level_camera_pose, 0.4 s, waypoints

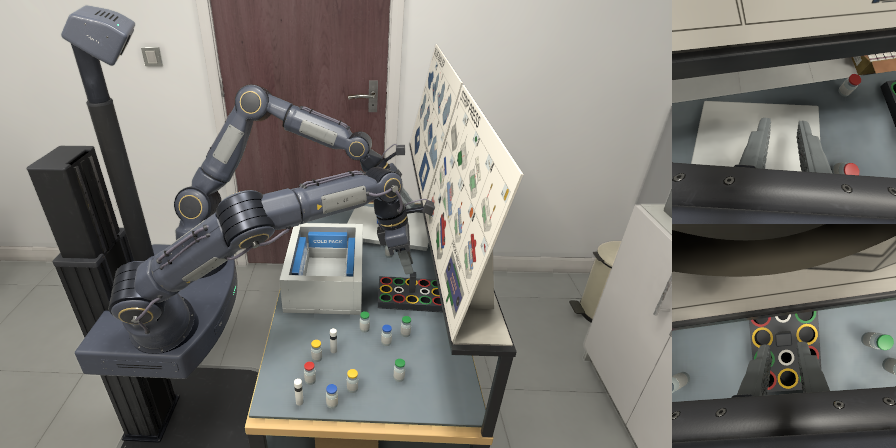R 162 665 893, 31 95 -3, -11 0 -99, 27. L 196 650 1155, 64 74 -21, -31 0 -95, 27. Base. Camera 774, -1 52 85, 100 2 0
R540666473531595497489500401027 L549663539564574479469500405027 B500500500

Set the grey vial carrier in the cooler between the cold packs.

R543672473531595496489500401031
